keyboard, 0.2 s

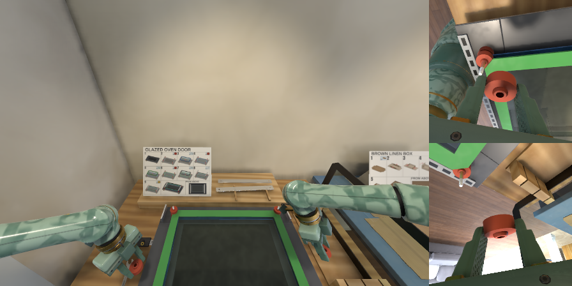R 352 525 226, 46 81 -37, 61 2 79, 36. L -255 572 201, 27 96 -11, 38 0 93, 36. Base. Head 0 30. Camera 787, 0 50 87, 100 0 0

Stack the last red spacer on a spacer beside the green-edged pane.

R> a20 f34 s21 k2 e4 l3 x5 L> d11 f21 s23 e6 x5
